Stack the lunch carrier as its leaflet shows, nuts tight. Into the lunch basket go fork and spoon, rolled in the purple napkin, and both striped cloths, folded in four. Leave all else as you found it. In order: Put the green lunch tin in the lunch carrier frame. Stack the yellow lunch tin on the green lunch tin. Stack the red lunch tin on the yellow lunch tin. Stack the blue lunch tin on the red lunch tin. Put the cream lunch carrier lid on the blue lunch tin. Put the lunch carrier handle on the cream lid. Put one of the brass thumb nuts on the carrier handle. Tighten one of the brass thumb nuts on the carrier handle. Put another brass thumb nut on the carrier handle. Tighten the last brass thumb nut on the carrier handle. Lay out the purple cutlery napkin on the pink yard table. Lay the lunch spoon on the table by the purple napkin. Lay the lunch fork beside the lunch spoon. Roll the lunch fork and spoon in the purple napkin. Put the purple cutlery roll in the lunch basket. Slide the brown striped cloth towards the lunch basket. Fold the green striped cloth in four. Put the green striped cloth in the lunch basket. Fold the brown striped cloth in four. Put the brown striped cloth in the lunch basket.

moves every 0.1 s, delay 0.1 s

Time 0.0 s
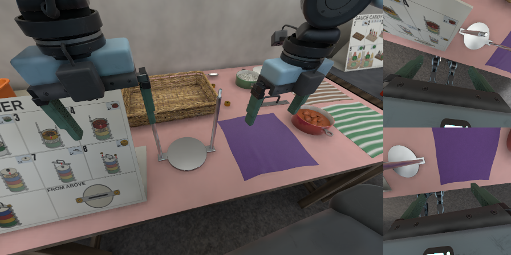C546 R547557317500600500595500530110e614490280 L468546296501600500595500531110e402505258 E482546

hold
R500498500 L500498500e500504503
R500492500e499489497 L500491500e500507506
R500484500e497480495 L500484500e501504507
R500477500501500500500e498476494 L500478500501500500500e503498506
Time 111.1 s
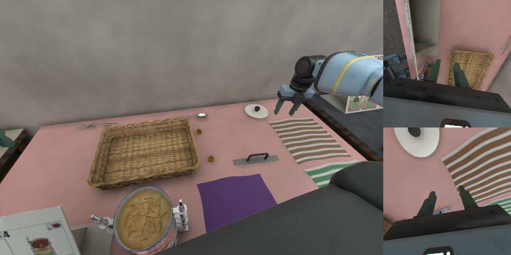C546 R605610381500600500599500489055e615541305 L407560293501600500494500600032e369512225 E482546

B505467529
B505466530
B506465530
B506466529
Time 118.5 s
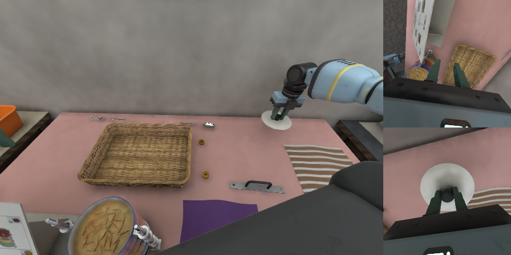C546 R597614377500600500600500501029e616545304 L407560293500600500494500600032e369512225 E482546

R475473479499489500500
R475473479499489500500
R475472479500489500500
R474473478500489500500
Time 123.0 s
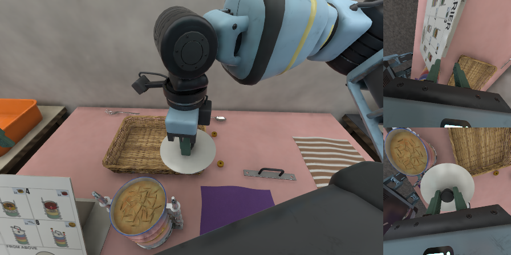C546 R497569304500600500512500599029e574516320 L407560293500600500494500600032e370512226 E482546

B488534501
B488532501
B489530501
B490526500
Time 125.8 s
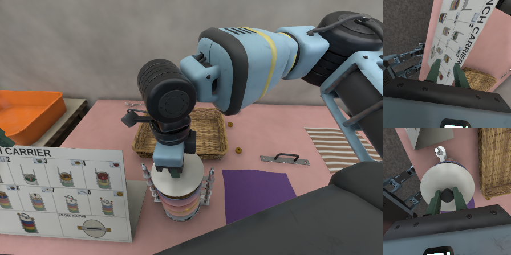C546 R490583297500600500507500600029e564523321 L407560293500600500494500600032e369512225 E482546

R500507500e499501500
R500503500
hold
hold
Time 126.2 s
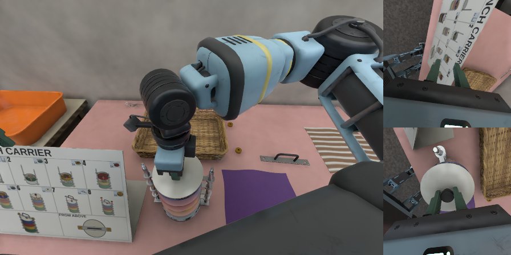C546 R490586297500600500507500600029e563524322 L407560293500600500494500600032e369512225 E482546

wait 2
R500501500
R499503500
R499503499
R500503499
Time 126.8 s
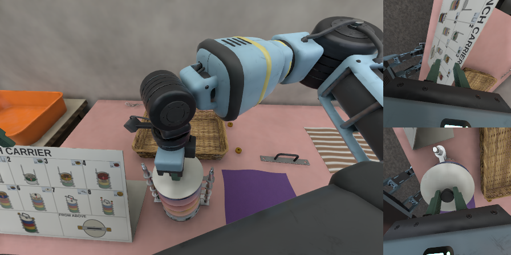C546 R490587297500600500507500600029e563524322 L407560293500600500494500600032e369512225 E482546

R501503500
R500503500
R500503500
R500503500
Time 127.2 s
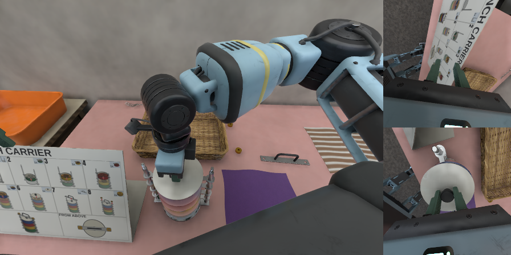C546 R490588297500600500507500600029e563525322 L407560293500600500494500600032e369512225 E482546

R500503500
R500503500
R500503500
R500500500
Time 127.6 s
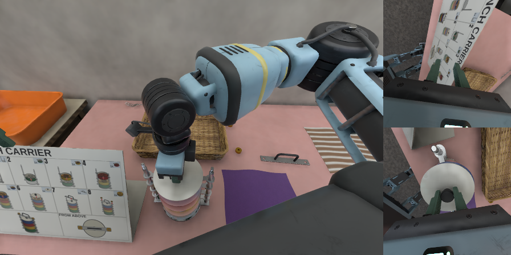C546 R490590297500600500507500600029e563526322 L407560293500600500494500600032e369512225 E482546

hold
hold
hold
hold
hold
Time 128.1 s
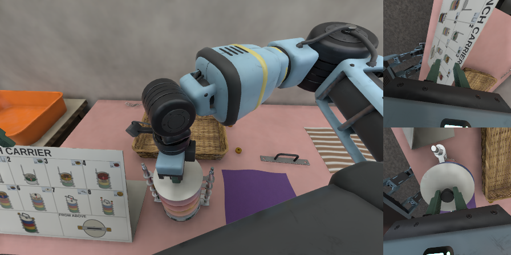C546 R490590297500600500507500600029e563526322 L407560293500600500494500600032e369512225 E482546

R500499500500500500517
R500500500
hold
hold
hold
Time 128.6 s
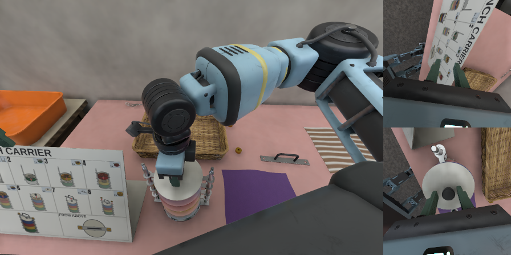C546 R490590297500600500507500600046e563526322 L407560293500600500494500600032e369512225 E482546

hold
R500492500
R500482500
R500473500
R502469501
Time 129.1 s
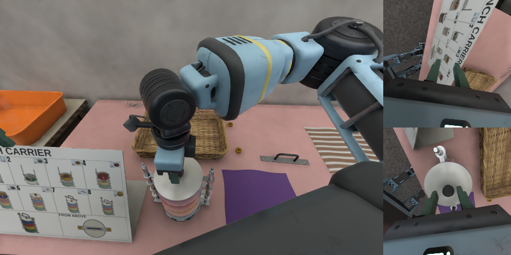C546 R490585297500600500507500600046e563524322 L407560293500600500494500600032e369512225 E482546

R507470503
R514474505
R524483509e528493496
R532493513e536498495
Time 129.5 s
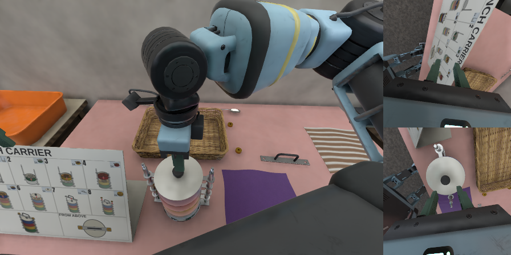C546 R495572299500600500507500600046e568519320 L407560293501600500494500600032e369512225 E482546

R537498515
R538500516
R539502516
R539500516
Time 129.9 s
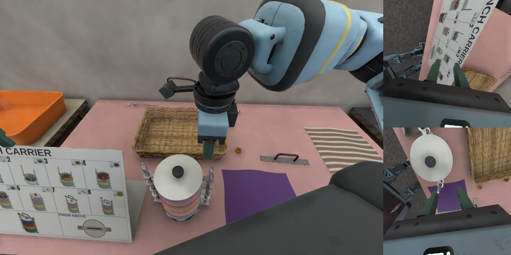C546 R511572305500600500507500600046e585520317 L407560293501600500494500600032e369512225 E482546

R538501516
R538503516e539509483
R538506515e537509481
R537509515500500500497e535512480
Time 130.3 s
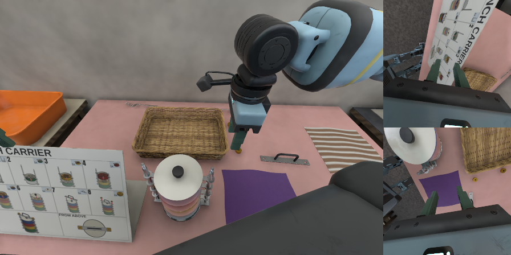C546 R528572313500600500507500600046e603525311 L407560293501600500494500600032e369512225 E482546

R536512515500501500500e531515480
R536513515e531514478
R536515515
R536516515500501499500
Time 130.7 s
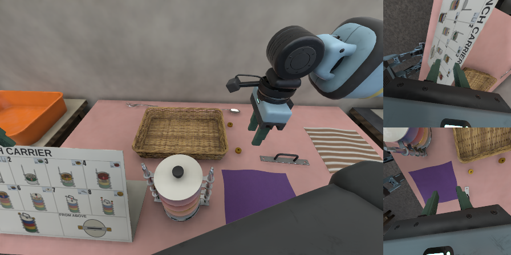C546 R545578319499600500508501600043e618531302 L407561293501600500494500600032e369512225 E482546

R536515515
R536514515501501500497
R536515515
R536515515500501500500
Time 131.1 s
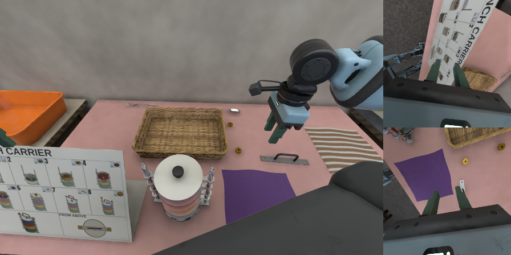C546 R561585326500600500510500600040e628537291 L407561293501600500494500600032e369512225 E482546

R536515515
R536514516500501500497
R536515516
R536515515501501500500
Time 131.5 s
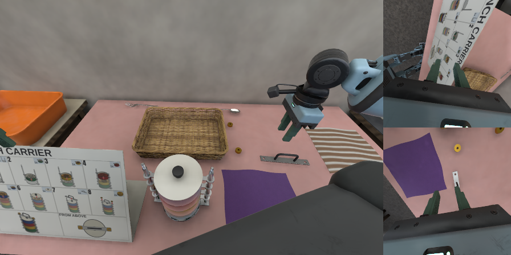C546 R577592333499600499511501599037e635541282 L407561293501600500494500600032e369512225 E482546

R534517514
R532520512500501500500
R527525509
R522530505
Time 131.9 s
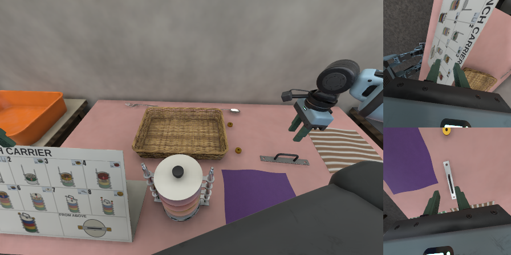C546 R592600338499600499512501599037e638543276 L407561293501600500494500600032e369512225 E482546

R516530503
R512527501
R509521501
R506515501
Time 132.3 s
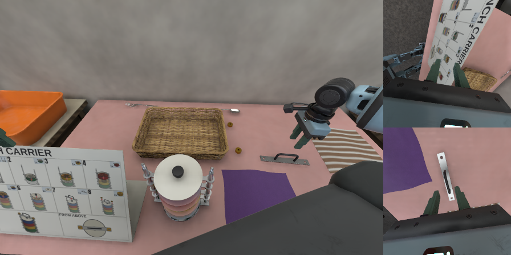C546 R599613339499600499512501599037e639544274 L407561293500600500494500600032e369512225 E482546

R503508500
hold
hold
hold
R501503500
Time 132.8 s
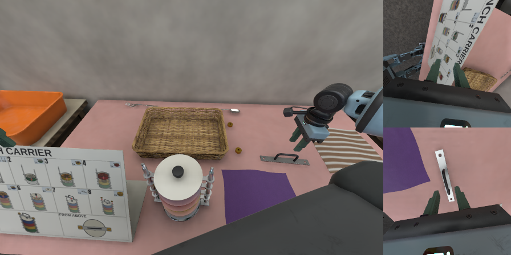C546 R600616339500600500512501599037e639544274 L407561293500600500494500600032e369512225 E482546

R501506499
R501510498
R501512497
R501514497
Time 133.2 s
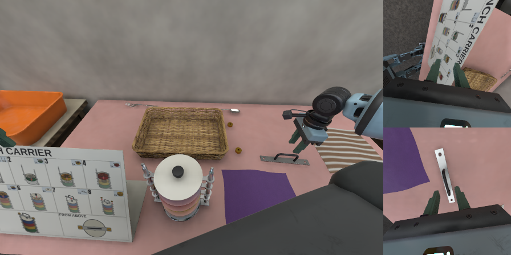C546 R601619339500600500512501599037e639545274 L407561293500600500494500600032e369512225 E482546

R501514497501500499500
R501514498
R501513499
R500511500
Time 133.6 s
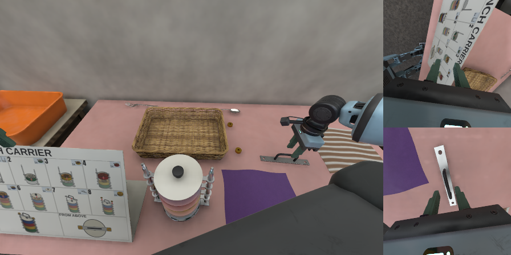C546 R601625337501600500512500599037e639545274 L407561293500600500494500600032e369512225 E482546

R500507500
hold
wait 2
R500501500
R499502501
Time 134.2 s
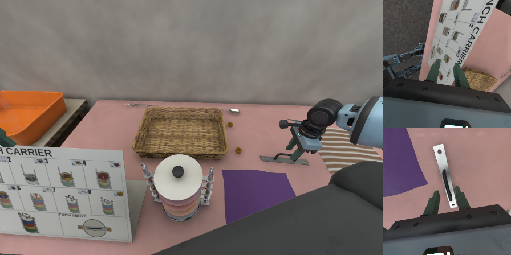C546 R601627337501600500512500599037e638546275 L407561293500600500494500600032e369512225 E482546

R499504500
R500505500
R501505500
R500506500
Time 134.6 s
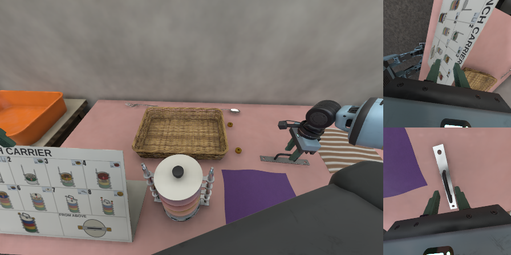C546 R601629338501600500512500599037e638546276 L407561293500600500494500600032e369512225 E482546

R500506500
R500505500
R500505500
R500505500
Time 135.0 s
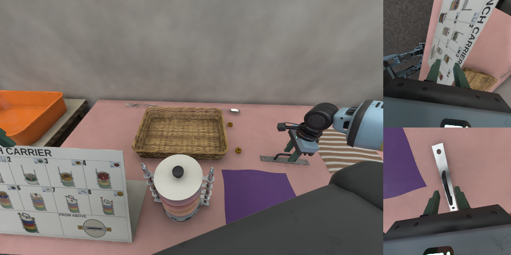C546 R601631337501600500512500599037e638546276 L407561293500600500494500600032e369512225 E482546

R500505500
R499504500
hold
hold
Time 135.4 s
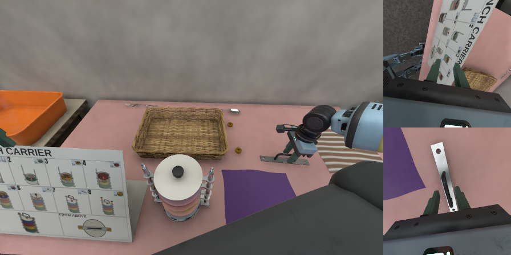C546 R601634337501600500512500599037e637547277 L407561293500600500494500600032e369512225 E482546

R500500500500500501463
hold
hold
hold
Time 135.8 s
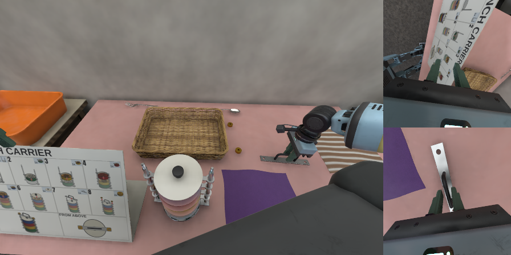C546 R601634338500600500512500599014e637547277 L407561293500600500494500600032e369512225 E482546

hold
hold
R500492500
R500483500
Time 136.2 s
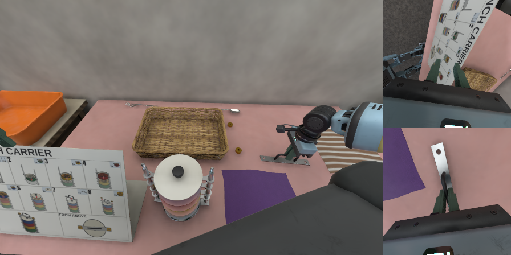C546 R601633337500600500512500599008e637547277 L407561293500600500494500600032e369512225 E482546

R500475500
R500469500
R496465499
R492466497
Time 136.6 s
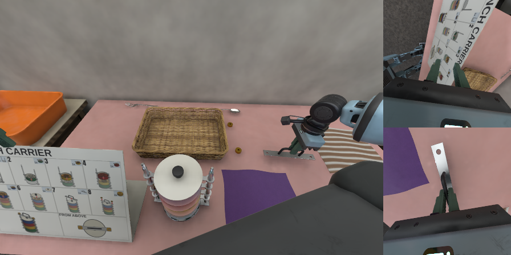C546 R600621338500600501512499599008e639545274 L407561293500600500494500600032e369512225 E482546

R485468494500500499500
R478471492
R474472491
R474473490
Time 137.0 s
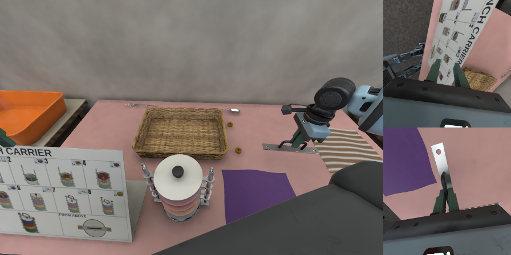C546 R593608335501600501512499599008e639544273 L407561293500600500494500600032e369512225 E482546

R474473491
R474473491
R473473490499499500500
R473473490
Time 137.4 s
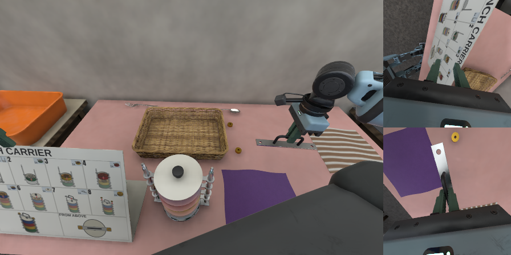C546 R581596331500600501512499599008e638543277 L407561293500600500494500600032e369512225 E482546

R474473491
R474473491e491490517
R473475491e488490518
R472476490
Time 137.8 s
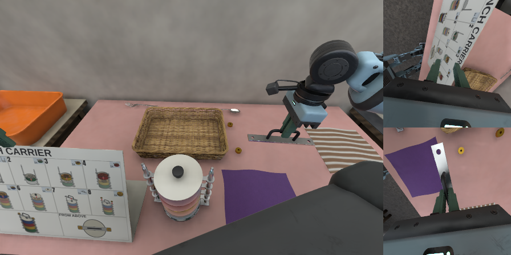C546 R569583327500600500511500599008e634540284 L407561293500600500494500600032e369512225 E482546

R470482488
R467486488500499500500
R466489487
R465491486
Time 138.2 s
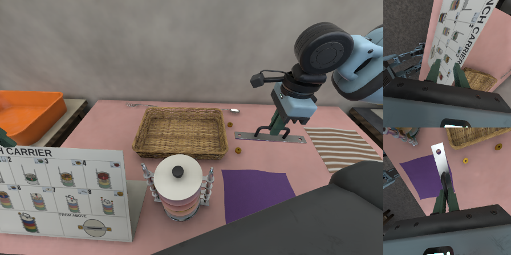C546 R555576322501600500511500599008e627537293 L407561293500600500494500600032e369512225 E482546

R464492486e476488523
R464492487500499500500
R465491487
R465491487
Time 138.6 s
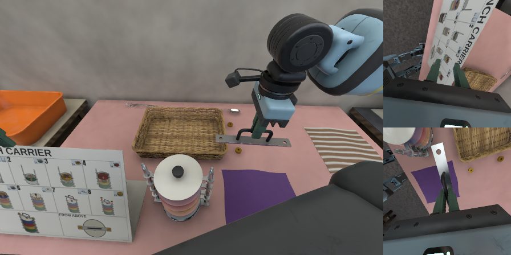C546 R539572315501600500510500600008e616532304 L407561293500600500494500600032e369512225 E482546

R464492486499499501500
R464492486
R464491487500499500500
R465491487e463486514
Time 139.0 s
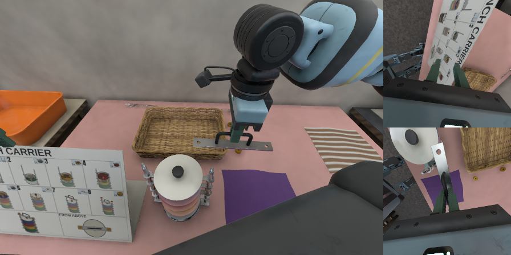C546 R523569309500600500509500600008e601528313 L407561293500600500494500600032e369512225 E482546

R465491487e464486511
R465492486e463487509
R464492486500499501500e463487507
R464495487
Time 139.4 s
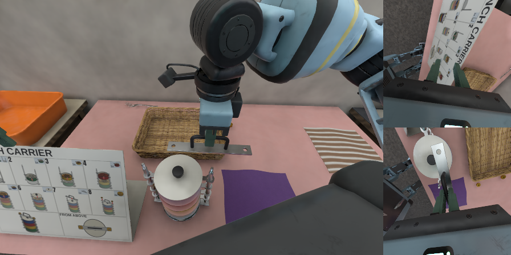C546 R508565304501600500508500600008e584523318 L407561293500600500494500600032e369512225 E482546

R465497488
R467502489
R476509492
R486514496
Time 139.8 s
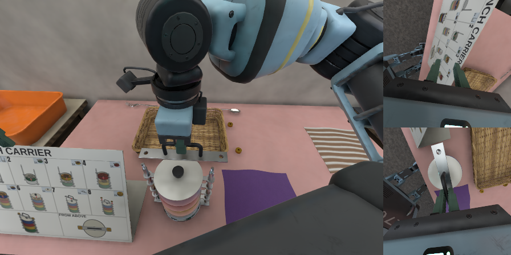C546 R493565298501600500507500600008e568519320 L407560293500600500494500600032e369512225 E482546

R494515498
R498512499
R499507499
hold
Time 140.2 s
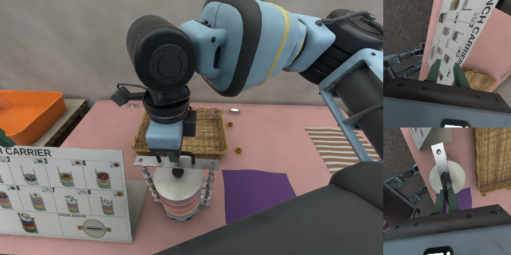C546 R490571297500600500507500600008e563522321 L407560293500600500494500600032e369512225 E482546

hold
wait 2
R500500501
R500501501
R500502500
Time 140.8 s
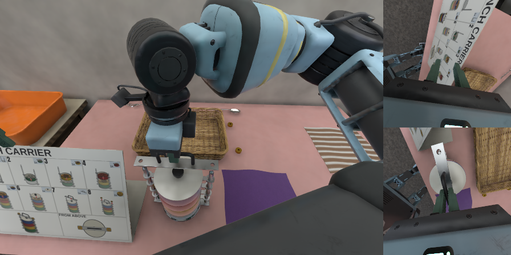C546 R490571297500600500507500600008e563522321 L407560293500600500494500600032e369512225 E482546

R501503500
R501503500
R500503500
hold
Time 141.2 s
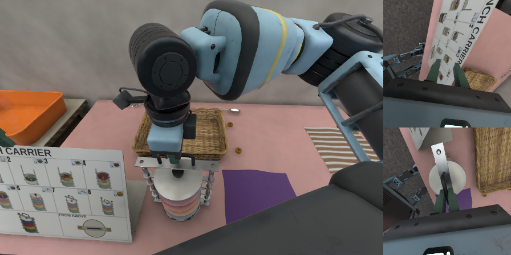C546 R490572298500600500507500600008e563523321 L407560293500600500494500600032e369512225 E482546

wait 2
R501500500
R501501499500501500500
R500502499
R500502499
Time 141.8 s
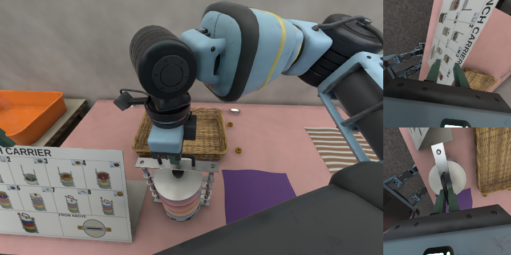C546 R490573297500600500508500600008e564524321 L407560293500600500494500600032e369512225 E482546

R500502500
R500502500
R500502500
R500502500
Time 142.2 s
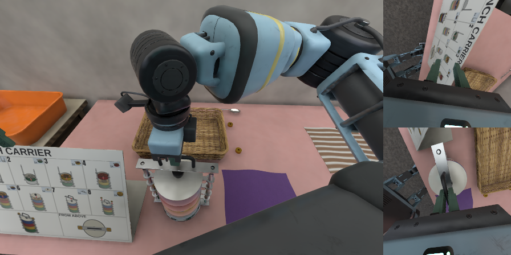C546 R490574297500600500508500600008e563524322 L407560293500600500494500600032e369512225 E482546

R500502500
R500502500
R500502500
hold
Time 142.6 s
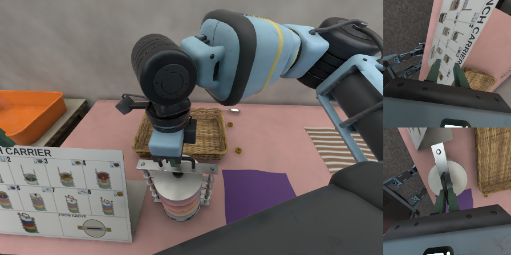C546 R490575297500600500508500600008e563525322 L407560293500600500494500600032e369512225 E482546

R500501500
R500502500
R500502500
R500502500
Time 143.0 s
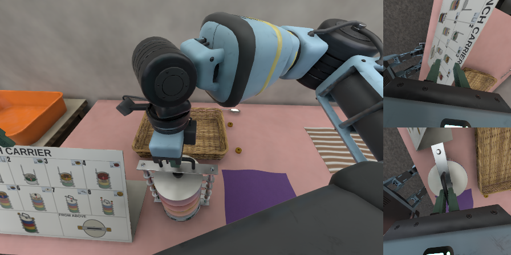C546 R490576297500600500508500600008e563525322 L407560293500600500494500600032e369512225 E482546

R500502500
R500502500
R500502500
R500502500
